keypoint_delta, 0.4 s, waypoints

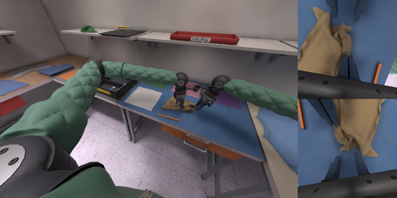R 331 488 477, -27 96 8, 28 0 96, 34. L 229 497 492, 22 97 -9, -38 0 -93, 2. Base. Camera 1296, 0 66 76, 100 0 0

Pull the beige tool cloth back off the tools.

R476506500509503506510503496 L500501500501499504498499496
